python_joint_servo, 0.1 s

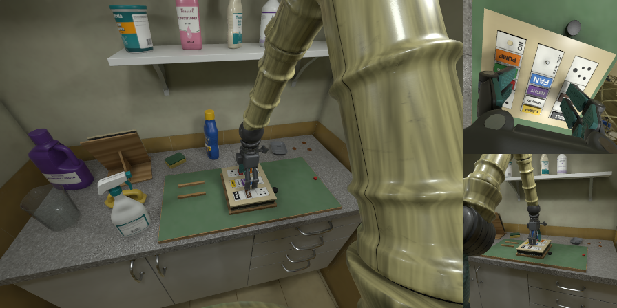R joints 143 2 -1 116 -2 -27 94, 659 -239 92, -1 1 -100, -100 7 1, 92. Torso joints 667. Base. Head -15 38. Camera 134 -24 659, 76 -21 -61, -27 -96 0
arm.servo_j([2.492, 0.039, -0.012, 2.028, -0.037, -0.472, 1.641])
arm.gripper.move(0.092)
torso.move(0.667)
base.move(0.000, 0.000, 0.000)
head.move(-0.269, 0.659)

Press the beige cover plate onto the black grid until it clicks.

arm.servo_j([2.502, 0.040, -0.012, 2.025, -0.035, -0.487, 1.639])
arm.gripper.move(0.080)
